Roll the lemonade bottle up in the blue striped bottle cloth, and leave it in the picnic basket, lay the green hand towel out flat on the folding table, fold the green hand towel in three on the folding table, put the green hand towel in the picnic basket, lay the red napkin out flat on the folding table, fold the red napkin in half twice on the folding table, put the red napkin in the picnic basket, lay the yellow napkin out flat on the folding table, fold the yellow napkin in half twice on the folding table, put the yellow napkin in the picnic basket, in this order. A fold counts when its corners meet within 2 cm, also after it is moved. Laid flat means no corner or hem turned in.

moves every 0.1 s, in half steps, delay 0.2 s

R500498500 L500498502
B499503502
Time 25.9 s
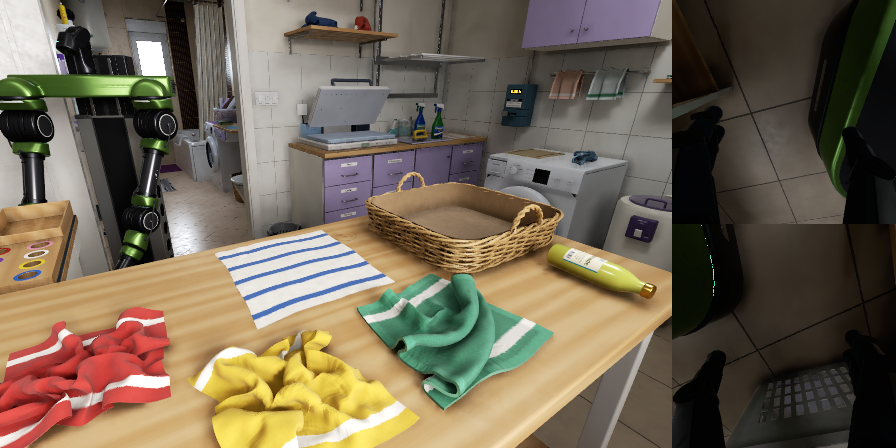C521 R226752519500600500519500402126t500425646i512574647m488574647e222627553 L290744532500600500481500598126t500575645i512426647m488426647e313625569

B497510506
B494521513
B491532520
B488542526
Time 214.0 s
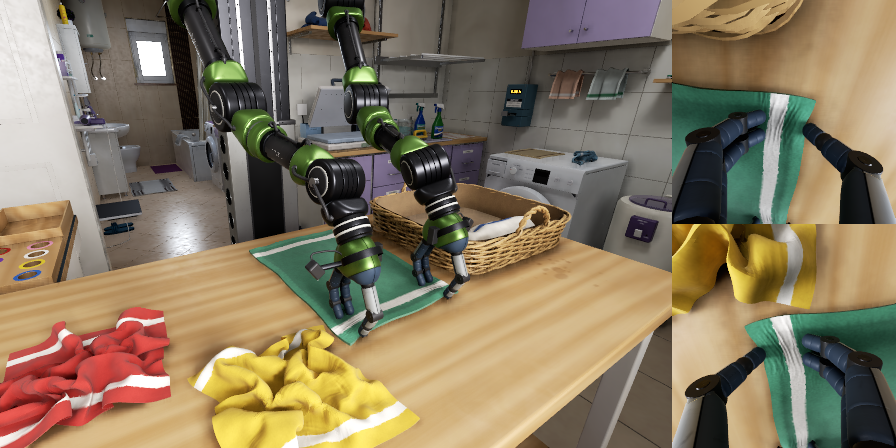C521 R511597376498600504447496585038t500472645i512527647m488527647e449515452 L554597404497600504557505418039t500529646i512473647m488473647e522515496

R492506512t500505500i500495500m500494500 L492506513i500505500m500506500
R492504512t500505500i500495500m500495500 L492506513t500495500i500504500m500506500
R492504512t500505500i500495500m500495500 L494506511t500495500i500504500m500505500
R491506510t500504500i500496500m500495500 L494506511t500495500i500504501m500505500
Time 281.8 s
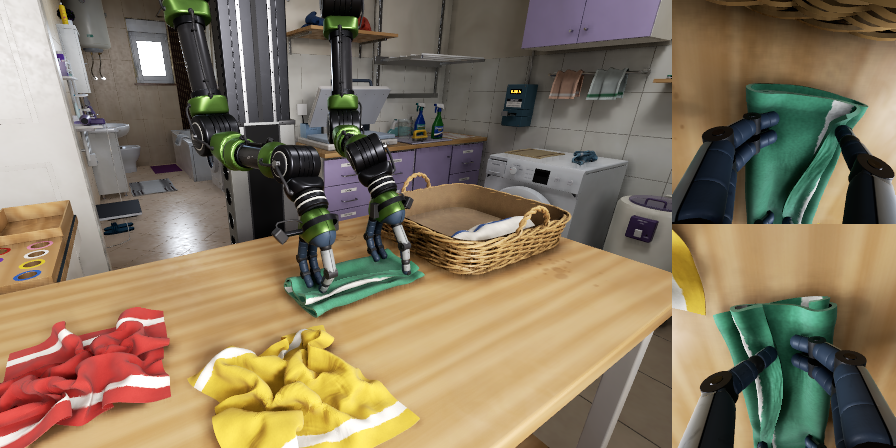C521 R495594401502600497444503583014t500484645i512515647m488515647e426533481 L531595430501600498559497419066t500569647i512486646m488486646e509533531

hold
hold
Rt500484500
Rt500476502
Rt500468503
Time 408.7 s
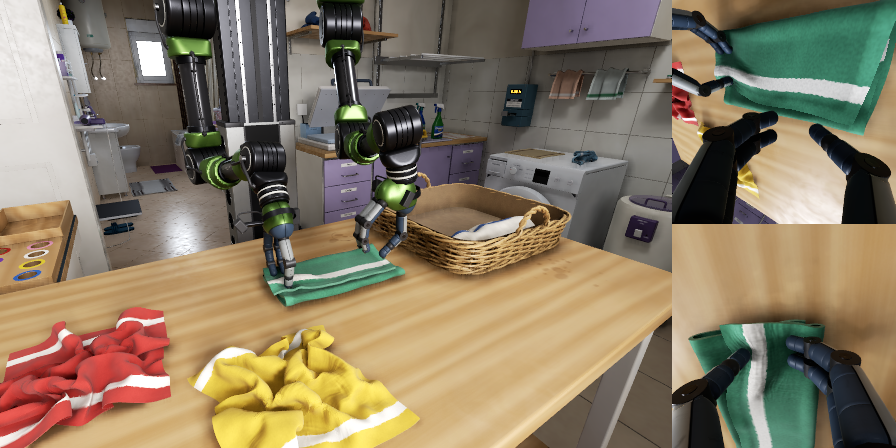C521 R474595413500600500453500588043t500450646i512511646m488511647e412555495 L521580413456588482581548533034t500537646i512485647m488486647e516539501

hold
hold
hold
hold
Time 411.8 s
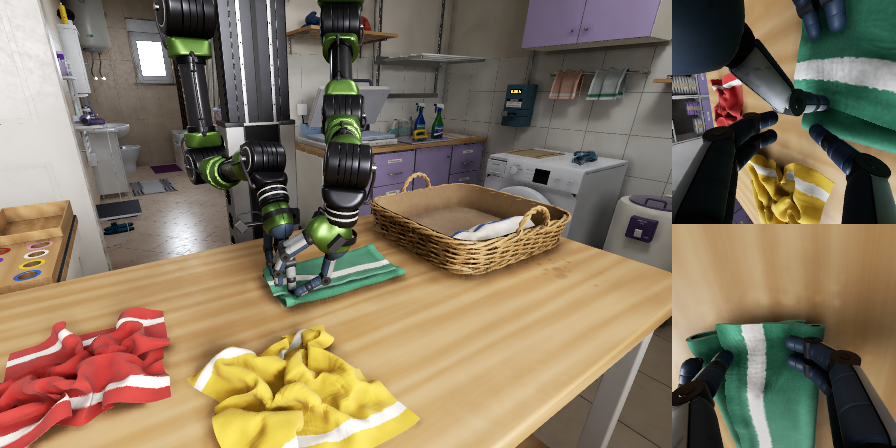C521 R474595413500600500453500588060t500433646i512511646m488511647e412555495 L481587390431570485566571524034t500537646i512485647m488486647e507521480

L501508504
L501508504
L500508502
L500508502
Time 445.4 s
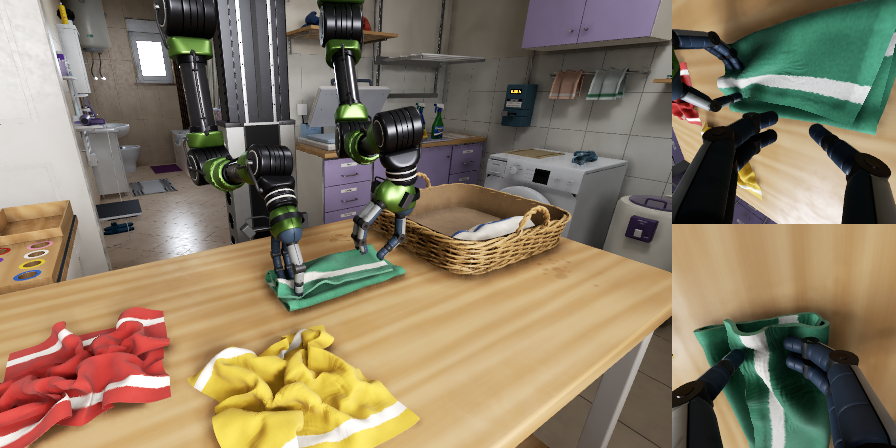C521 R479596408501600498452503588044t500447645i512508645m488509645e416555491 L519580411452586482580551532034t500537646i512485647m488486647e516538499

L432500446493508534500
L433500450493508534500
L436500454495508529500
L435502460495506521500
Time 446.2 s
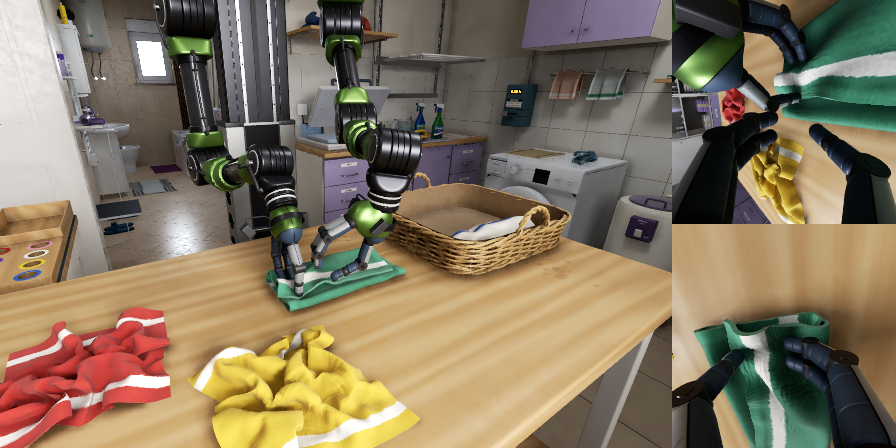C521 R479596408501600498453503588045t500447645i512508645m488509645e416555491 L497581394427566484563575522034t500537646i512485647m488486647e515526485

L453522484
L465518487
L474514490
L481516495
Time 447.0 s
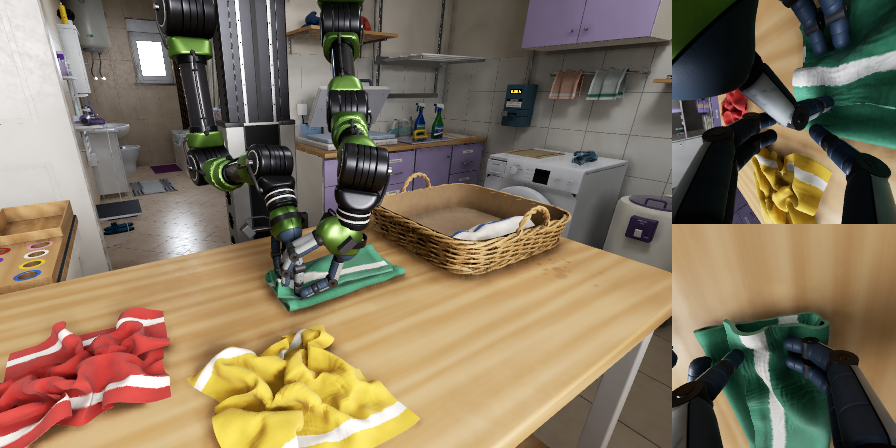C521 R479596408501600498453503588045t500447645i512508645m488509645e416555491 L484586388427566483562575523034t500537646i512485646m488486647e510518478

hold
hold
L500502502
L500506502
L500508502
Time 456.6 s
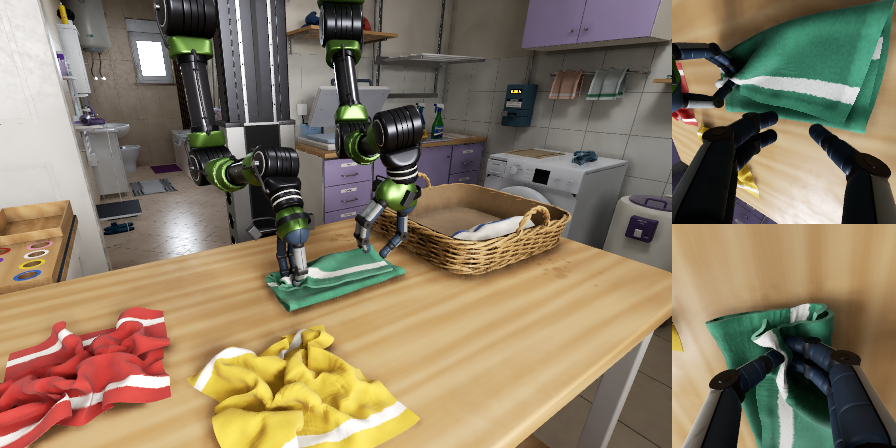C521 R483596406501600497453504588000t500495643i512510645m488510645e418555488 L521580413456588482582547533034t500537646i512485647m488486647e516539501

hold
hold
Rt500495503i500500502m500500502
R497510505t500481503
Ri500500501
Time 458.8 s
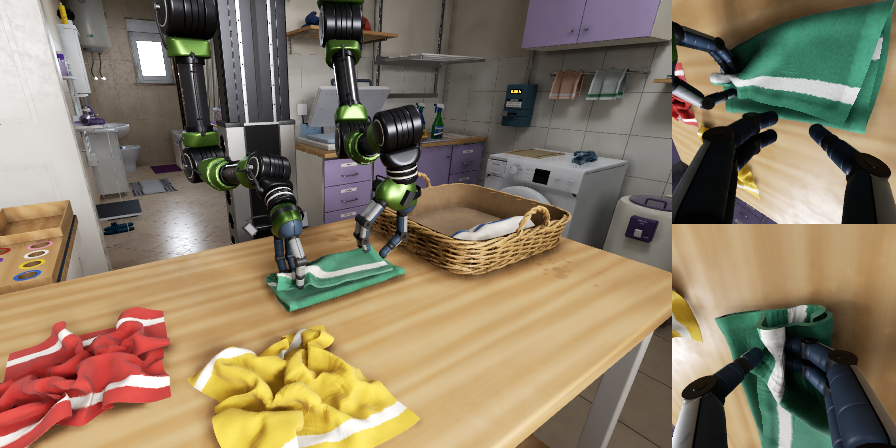C521 R482595407513596474455529584021t500468645i512507645m488507645e408555499 L521580413456588482582547533034t500537646i512485647m488486647e516539500

hold
R499504504487498492500
hold
hold
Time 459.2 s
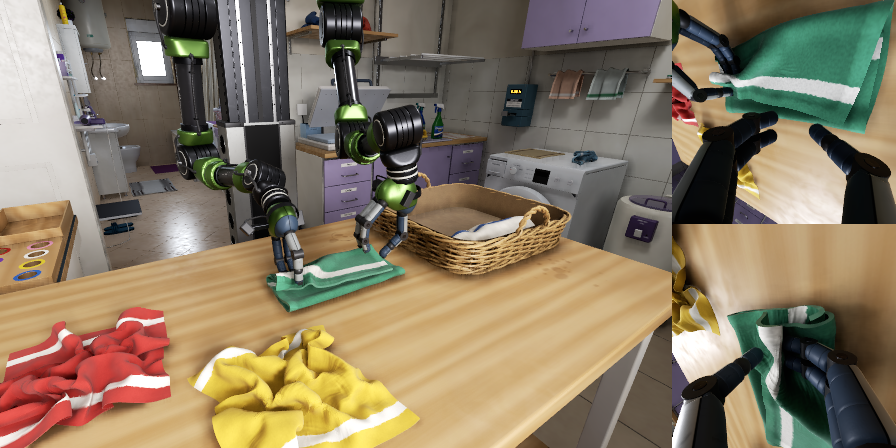C521 R482595407521588459459547578021t500468645i512507645m488507646e402555506 L521580413456588482582547533034t500537646i512485647m488486647e516539500

hold
hold
R500498502500500500500
hold
hold
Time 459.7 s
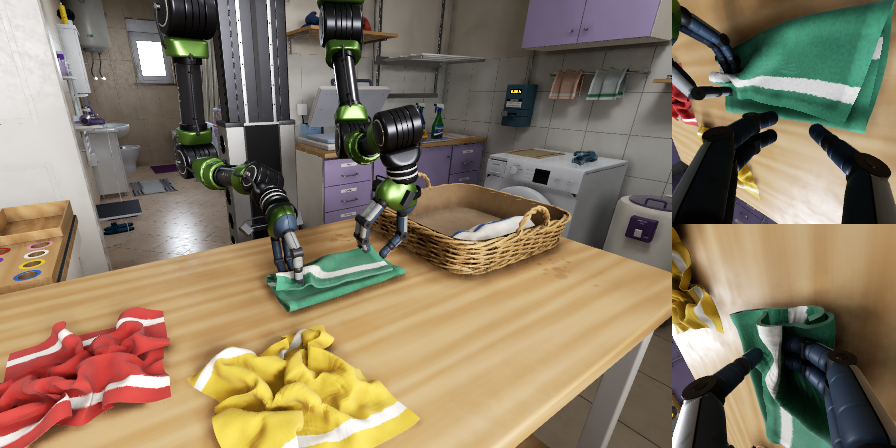C521 R482595408523587457459549577021t500468645i512507645m488507646e401554507 L521580413456588482582547533034t500537646i512485646m488486647e516539500

R500502502
hold
hold
R500504502498500498500
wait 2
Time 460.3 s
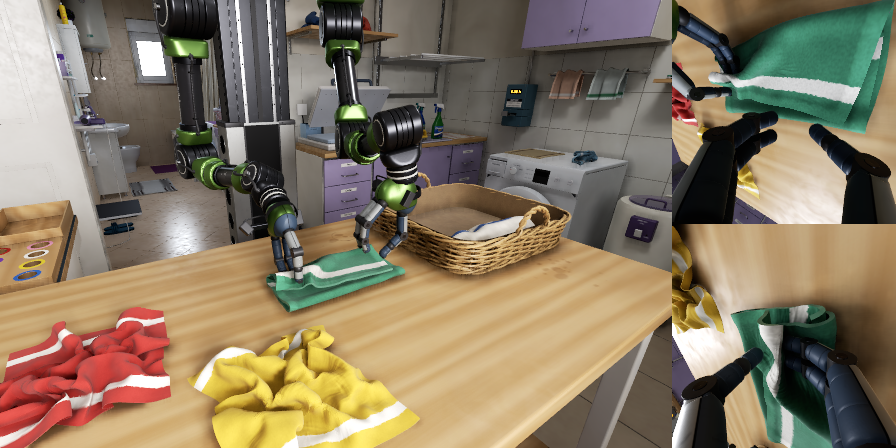C521 R482594407523587457459549577022t500468645i512507645m488508646e401554507 L521580413456588482582547533034t500537646i512485647m488486647e516539500

hold
hold
Rt500513500
Rt500517500
Rt500516500
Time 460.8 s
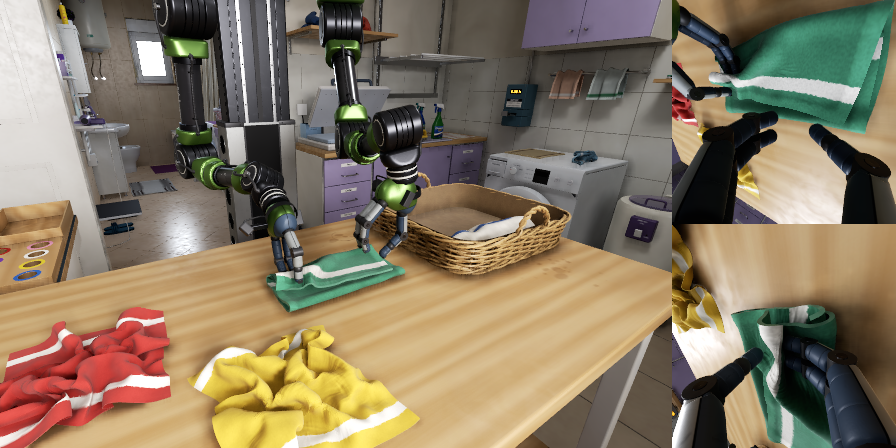C521 R482595407524587456459550577022t500468645i512507645m488508646e401554507 L521580413456588482582547533034t500537646i512485646m488486647e516539500

hold
hold
Rt500501500
hold
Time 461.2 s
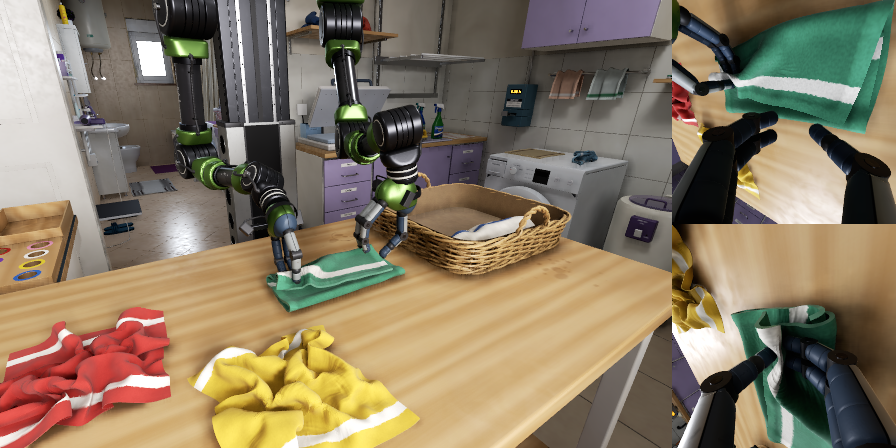C521 R482595407524587456459550577005t500485645i512507645m488508646e401554507 L521580413456588482582547533034t500537646i512485646m488486647e516539500

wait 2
R502504498507500505500
R503504495516500510500
R503504495525498514500
R503504495529498515500
R503504495529498515500
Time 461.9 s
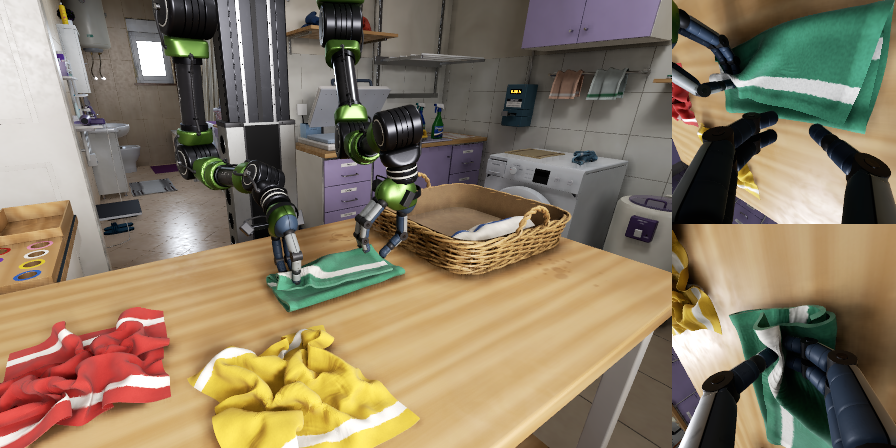C521 R482595407521589460458545579005t500486646i512508646m488508646e402555506 L521580413456588482582547533034t500537646i512485646m488486647e516539500

R504504497531498515500
R504504497529496517500
R504506497531496517500
R504506497531496517500
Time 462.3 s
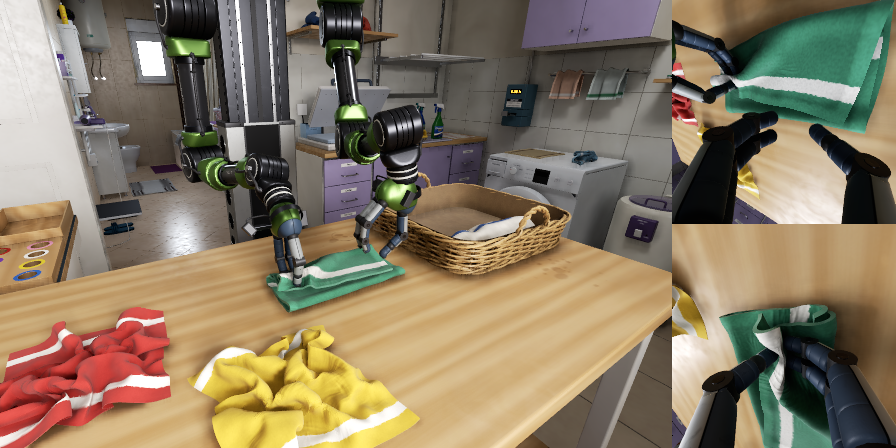C521 R482595407514596475454528584005t500486646i512508645m488507646e408555500 L521580413456588482582547533034t500537646i512485647m488486647e516539500

R502508498531498517500
R502508500529498517500
R502510500529498515500
R500510502522498513500
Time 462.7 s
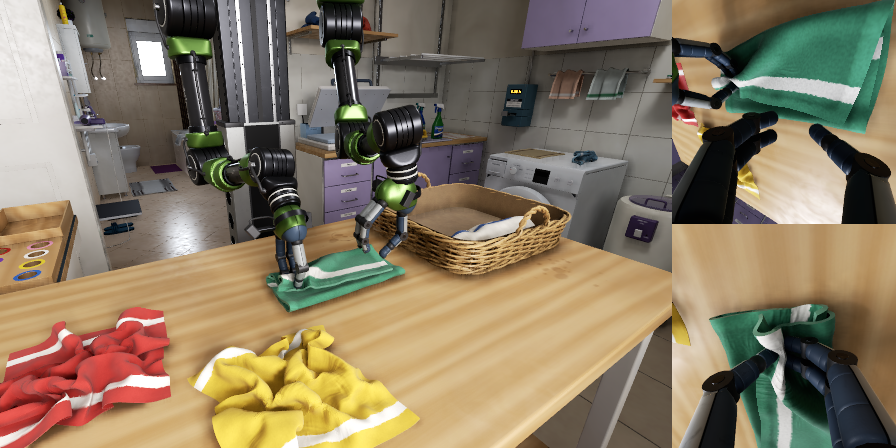C521 R483595406505600491451510586004t500486645i512508645m488507646e415555492 L521580413456588482582547533034t500537646i512485646m488486647e516539501

hold
R499510504
hold
hold
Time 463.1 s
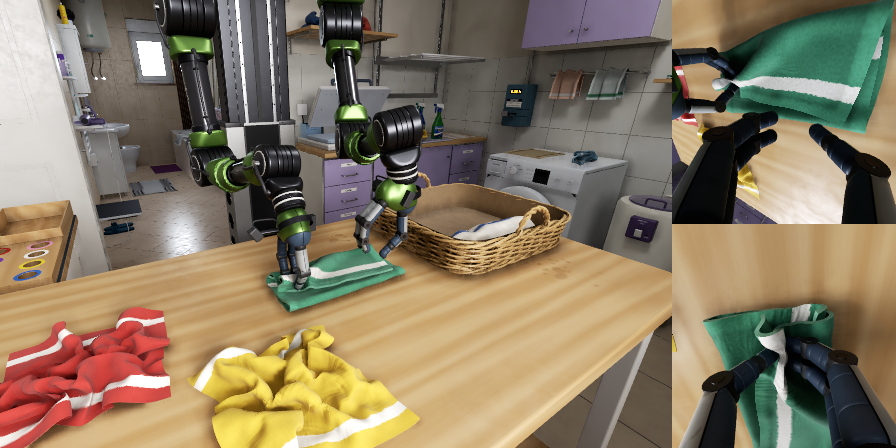C521 R483596406499600502450498586004t500486645i512508645m488507646e420554486 L521580413456588482582547533034t500537646i512485646m488486647e516539501

R497510507495500497500
R497512507491500495500
R497512509491500495500
hold
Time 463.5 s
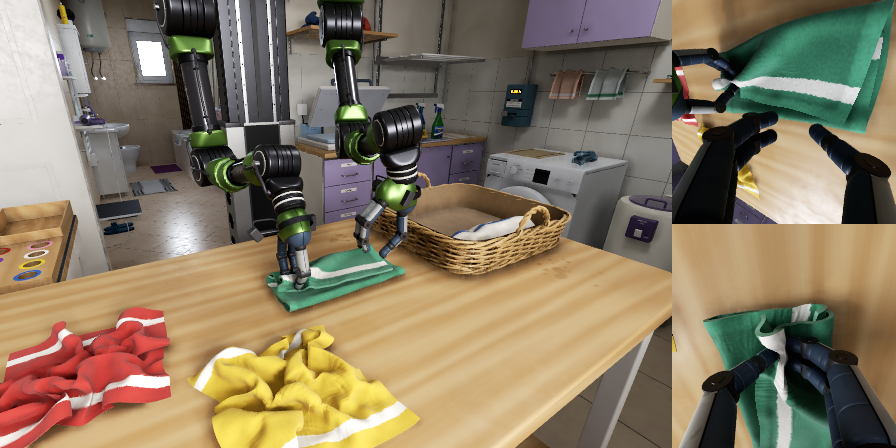C521 R483596406500600501450499586004t500486645i512508646m488507646e420554485 L521580413456588482582547533034t500537646i512485647m488486647e516539501

hold
hold
hold
Rt500481500
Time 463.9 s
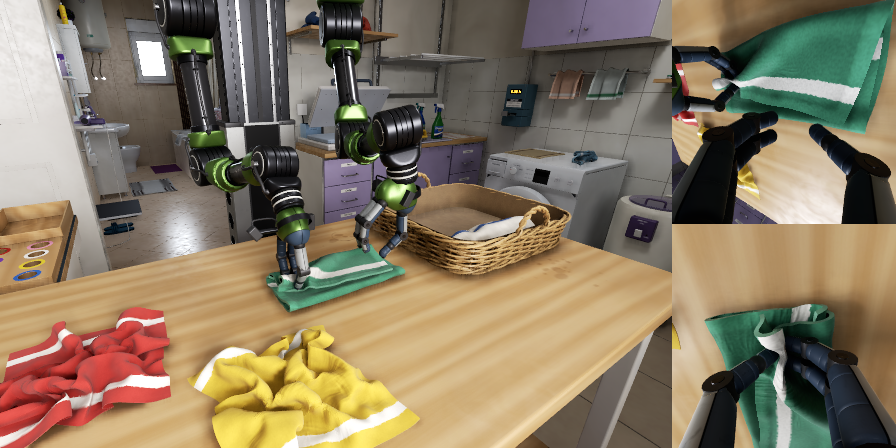C521 R483596406501600498450503586004t500486645i512508645m488507646e418555488 L521580413456588482582547533034t500537646i512485646m488486647e516539501

Rt500479502
R499510504t500478502
Rt500476501
hold
Rt500488499
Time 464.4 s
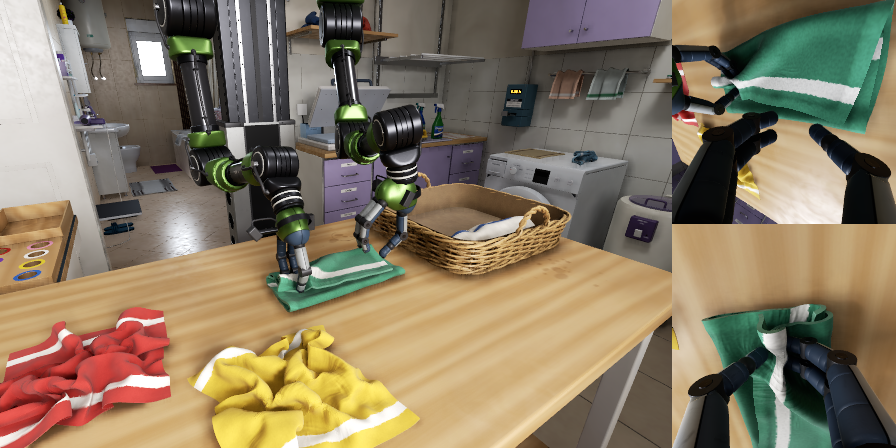C521 R483596406501600498450503586018t500471646i512506645m488506645e418555488 L521580413456588482582547533034t500537646i512485646m488486647e516539501

hold
hold
hold
R499502504495502497500
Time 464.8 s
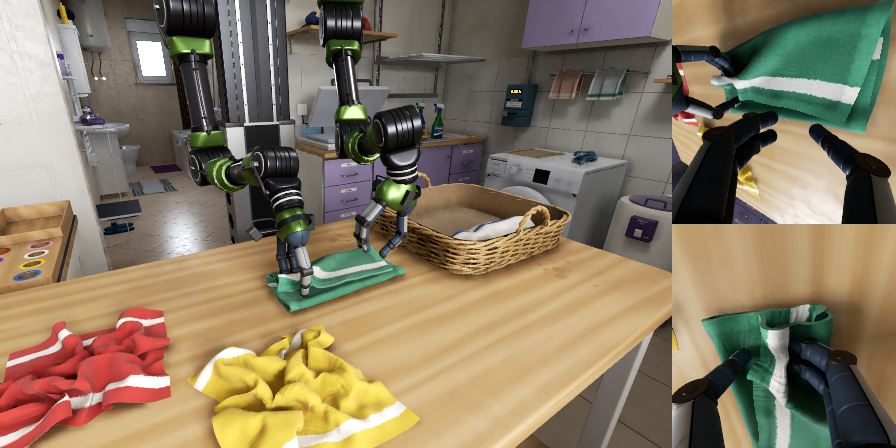C521 R483596406501600498450502586034t500454646i512506645m488506645e418555488 L521580413456588482582547533034t500537646i512485647m488486647e516539500

R499496504489502494500
R499492504485502492500
R499488504484502490500
R497486507482502489500
R497486509480502487500
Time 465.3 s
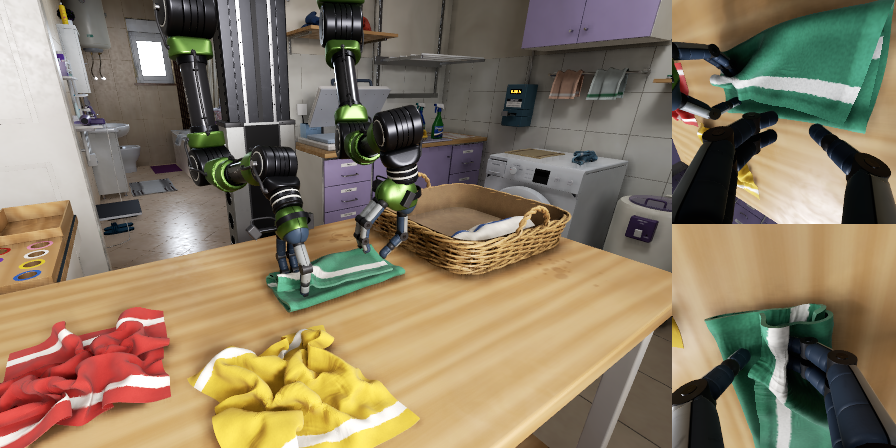C521 R483595406503600494450507587036t500454645i512507645m488507646e417555490 L521580413456588482582547533034t500537646i512485646m488486647e516539501

R494488513478502487500
R496490511482500491500
hold
R499496504
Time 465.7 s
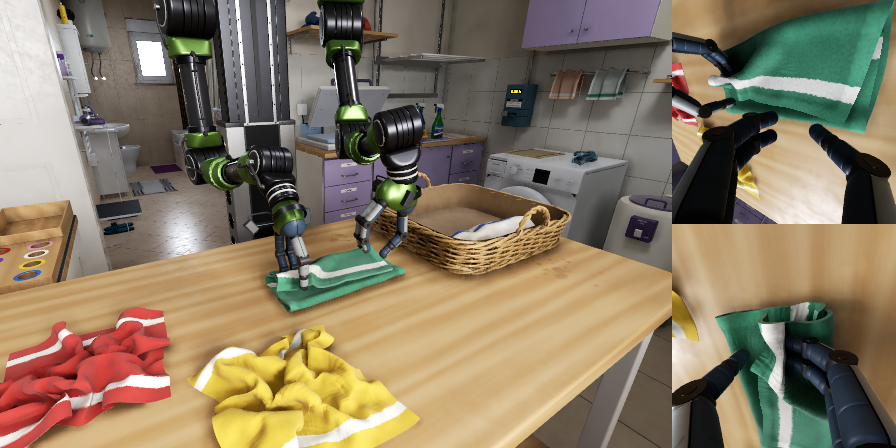C521 R482593407509598484452519586038t500453645i512509646m488509647e412555495 L521580413456588482582547533034t500537646i512485646m488486647e516539501

hold
hold
R497498507493500495500
R496498511487500492500
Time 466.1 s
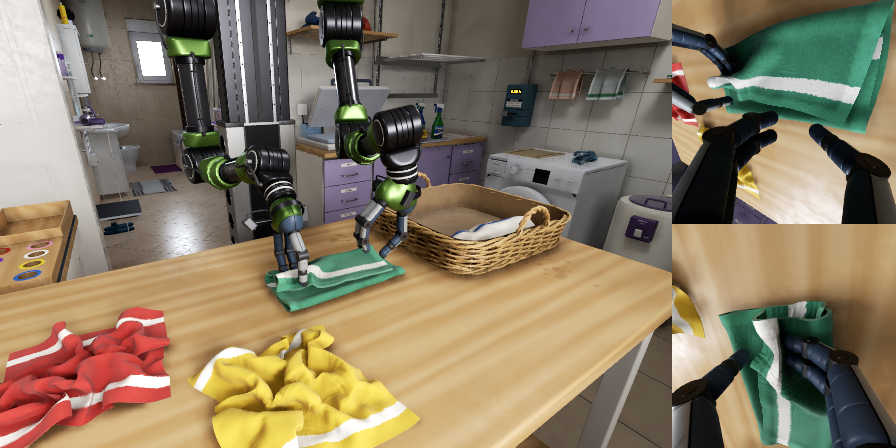C521 R482593407511597479452524585039t500453645i512509646m488509647e410555497 L521580413456588482582547533034t500537646i512485647m488486647e516539501

R492496515480500489500
R493496517478500487500
R493496519478500487500
R495498517478500487500
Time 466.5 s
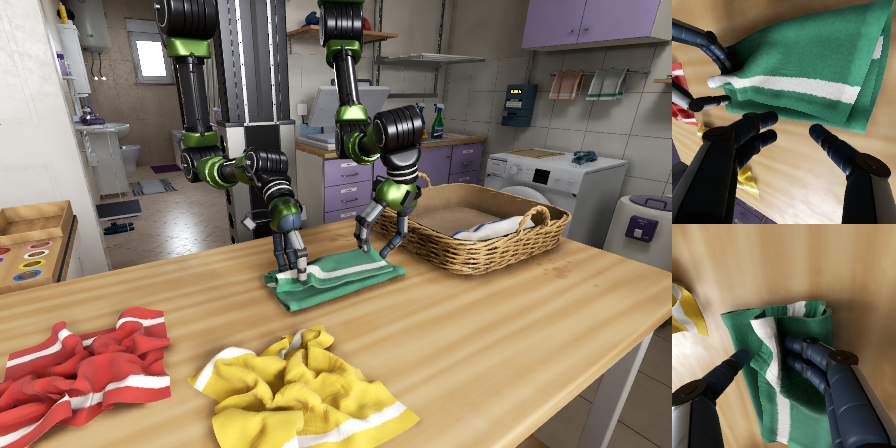C521 R482592408514596474453530583039t500453645i512509646m488509647e407555501 L521580413456588482582547533034t500537646i512485647m488486647e516539501

R496498513
hold
R499498504495500497500
hold
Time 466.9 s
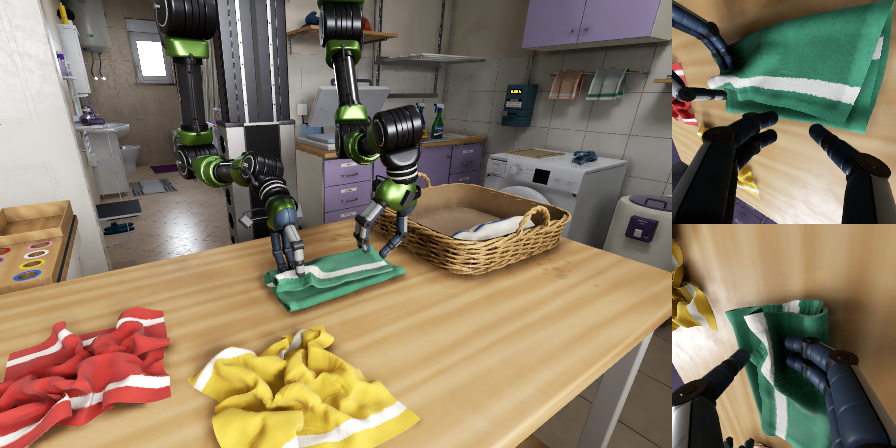C521 R481592410520591463456542579039t500453645i512509646m488509647e401554506 L521580413456588482582547533034t500537646i512485647m488486647e516539501

hold
hold
hold
hold
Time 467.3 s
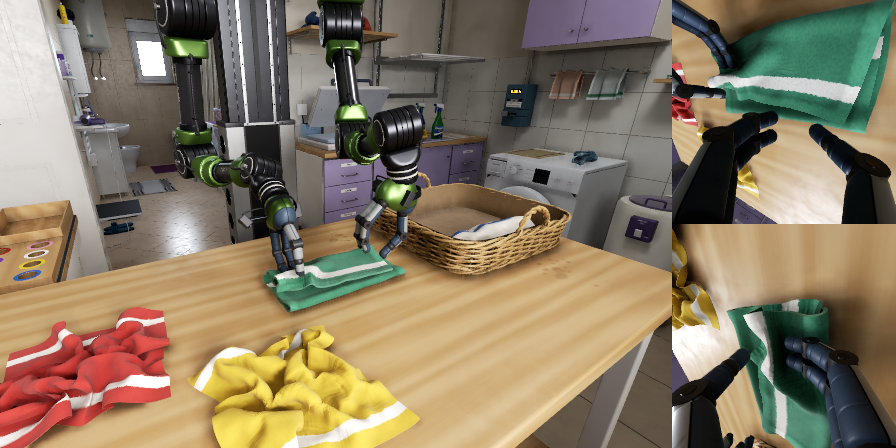C521 R481592410522590462456544578039t500453645i512509646m488509647e400554507 L521580413456588482582547533034t500537646i512485647m488486647e516539501

hold
R500504502
R500506502498500500500
R500510502496500499500
R500510502
R498512502495500497500
R498510502
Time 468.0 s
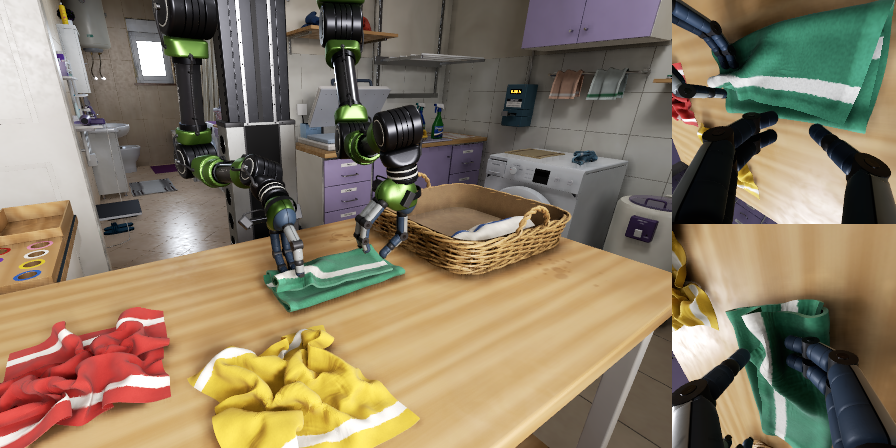C521 R481593410522589461456545578039t500453645i512509646m488509647e400554507 L521580413456588482582547533034t500537646i512485647m488486647e516539501

hold
hold
R500504502
hold
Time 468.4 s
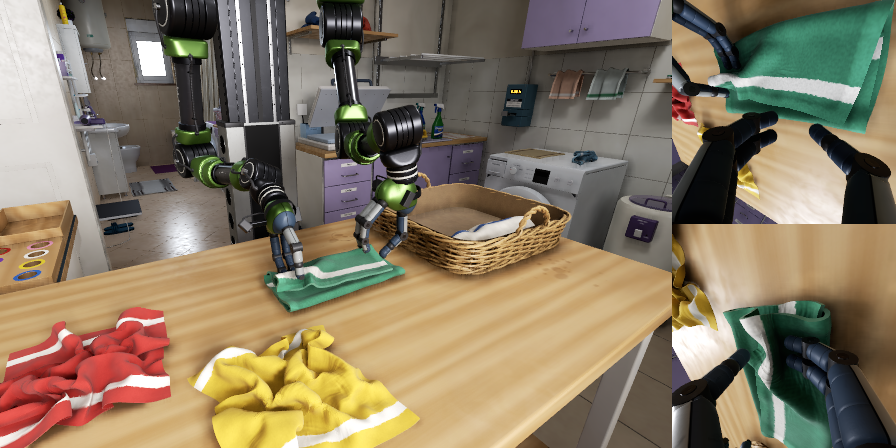C521 R481594410523588459457547577038t500453645i512509646m488509647e399554508 L521580413456588482582547533034t500537646i512485647m488486647e516539501

R500502502
hold
R500500502
R500496502
R500490502
R500482502
R500476500
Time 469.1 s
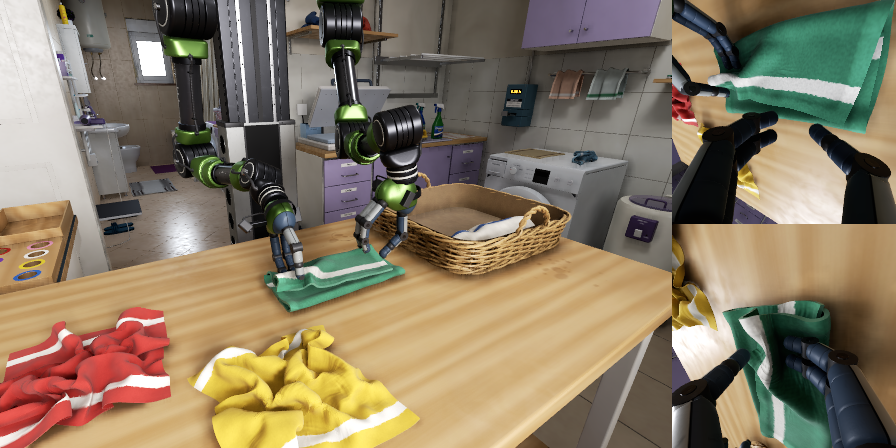C521 R481594411523588459457547577038t500453645i512509646m488508646e399554508 L521580413456588482582547533034t500537646i512485646m488486647e516539500

R502468500505502503500
R504464497512502508500
R509462494520504511500
R513466492525504514500
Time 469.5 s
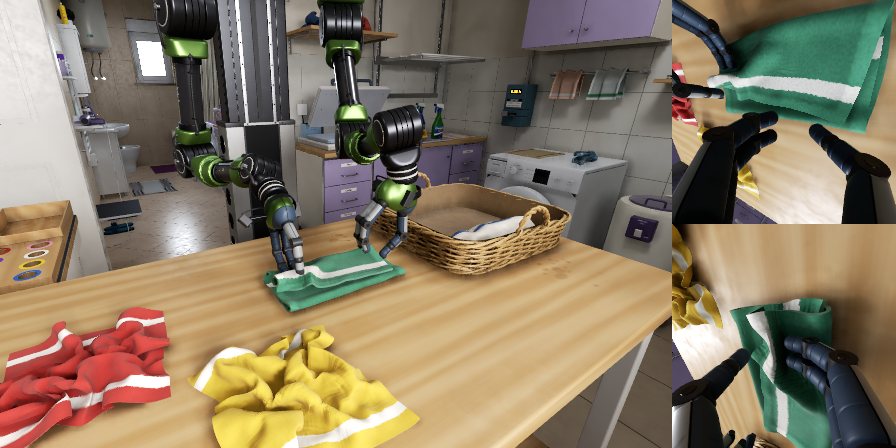C521 R481591410522589460457545578039t500453645i512509646m488509647e399554508 L521580413456588482582547533034t500537646i512485647m488486647e516539500

R518476489531504515500
R522484484534504519500
R525490480537504518500
R528492473538504520500
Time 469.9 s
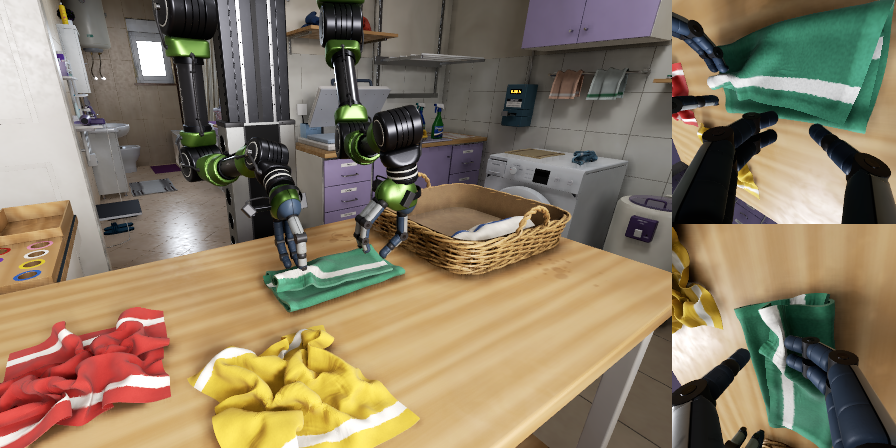C521 R483586409515595472456531584039t500453645i512509646m488509647e406555501 L521580413456588482582547533034t500537646i512485646m488486647e516539501

R533494468538504520500
R539496463538504520500
R544496458540504520500
R543496456537504518500
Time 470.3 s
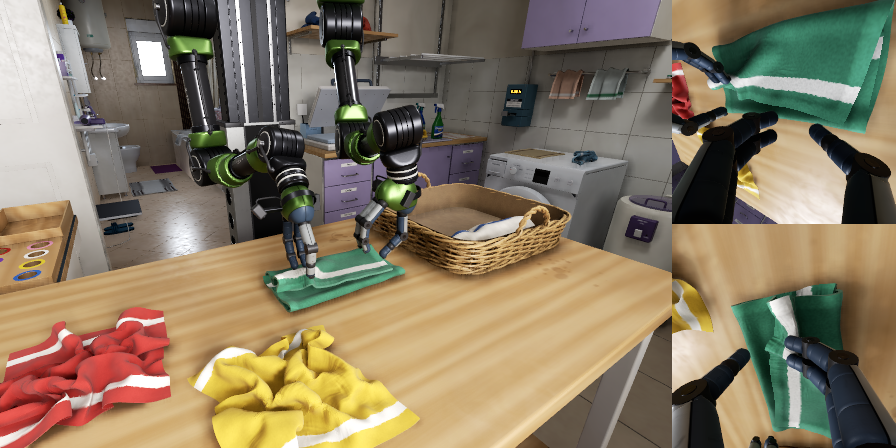C521 R487586405504600492456508589039t500453645i512509646m488509647e419555488 L521580413456588482582547533034t500537646i512485647m488486647e516539501

R531494468526504512500
R517496483
R505496495
hold
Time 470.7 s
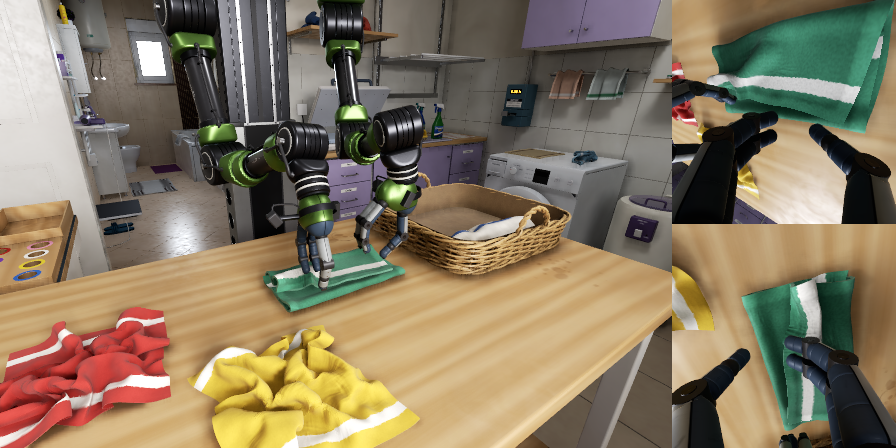C521 R493585399495599511458488590039t500453645i512509646m488509647e432550473 L522580413456588482582547533034t500537646i512485646m488486647e516539501

R500496502500500500500
hold
R500500502
hold
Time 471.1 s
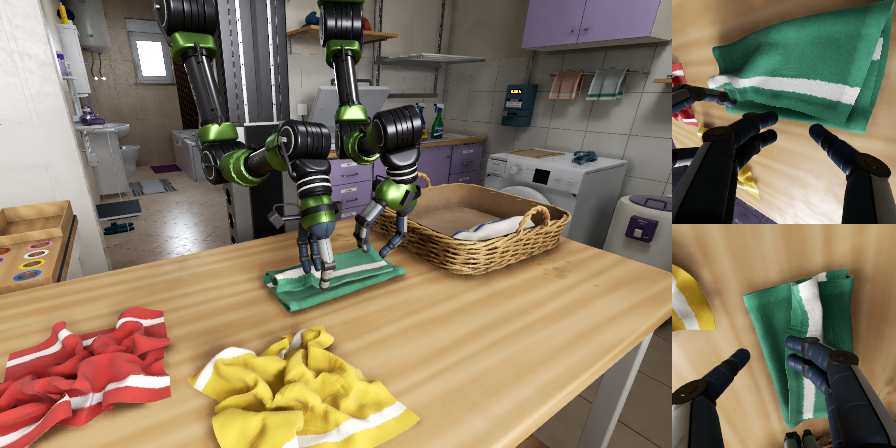C521 R493585399494599512458487590039t500453645i512509646m488509647e434549471 L521580413456588482582547533034t500537646i512485647m488486647e516539501

hold
Rt500519500i500511500m500511499
Rt500518502i500515502m500514501
Rt500518502i500522505m500522505
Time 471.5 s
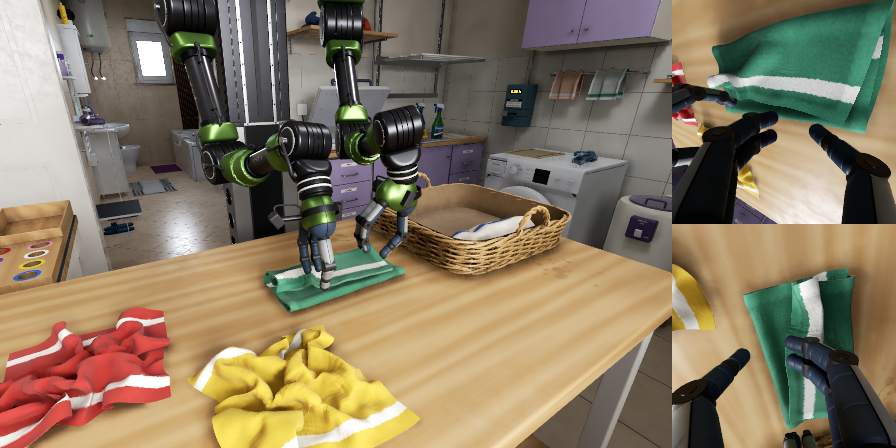C521 R494585399494599512458486590039t500454646i512510646m488510647e434549471 L522580413456588482582547533034t500537646i512485647m488486647e516539501

Rt500517501i500522504m500522504
Rt500519499i500522502m500522502
Rt500517498i500523500m500523500
Ri500522498m500522498
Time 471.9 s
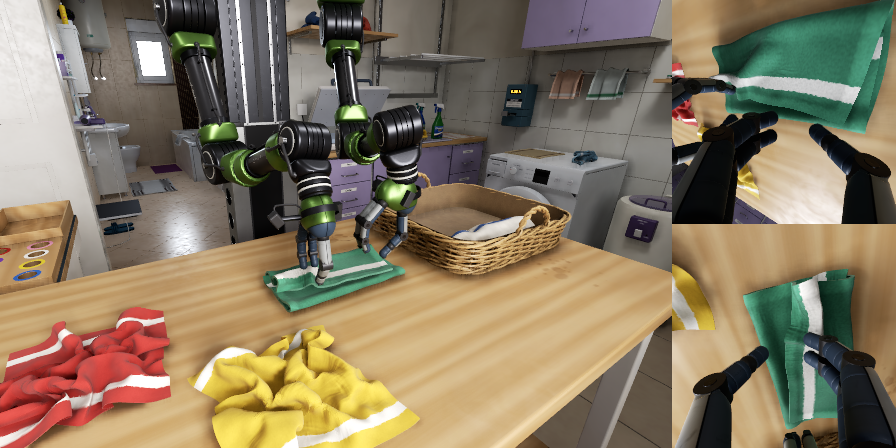C521 R494585399494599512458486590039t500477648i512533651m488533651e434549471 L521580413456588482582547533034t500537646i512485646m488486647e516539501

Ri500520497m500520497
Ri500516496m500516496
hold
hold
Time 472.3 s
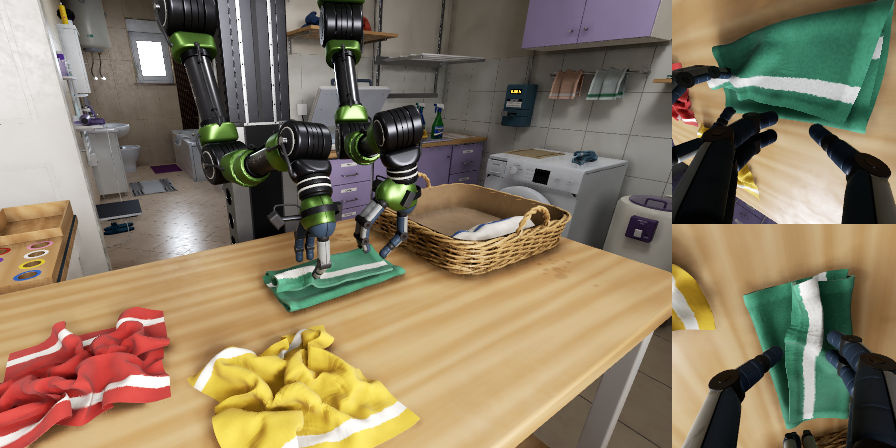C521 R494585399494599512458486590050t500491646i512558649m488558649e434549471 L521580413456588482582547533034t500537646i512485647m488486647e516539501

R504510497509502505500
R507522495520504509500
R509530492526506512500
R507530495524506512500
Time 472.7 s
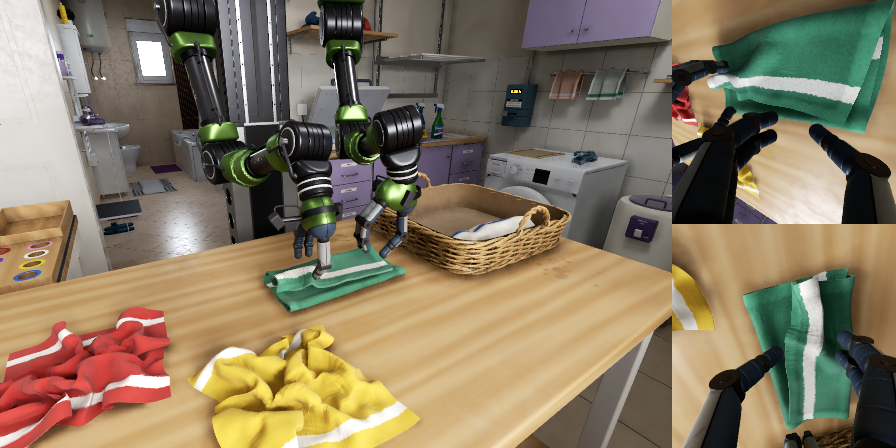C521 R494586398493599514459484590057t500491646i512565647m488565647e434549470 L521580413456588482582547533034t500537646i512485646m488486647e516539501

R504528497520504509500
R500524502513502506500
R497520505509500503500
R495516507507500503500
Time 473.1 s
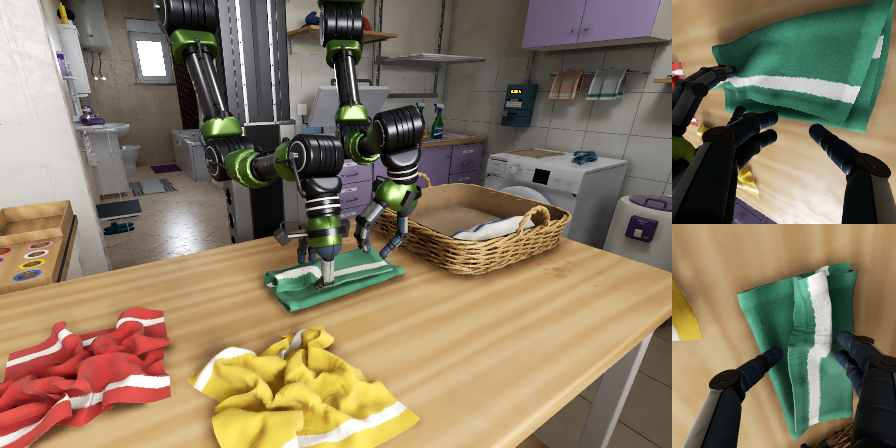C521 R495591398488595527463470588057t500491646i512566647m488565647e439545464 L522580413456588482582547533034t500537646i512485647m488486647e516539501

R493510509
R494506513
R491504518
R489502522
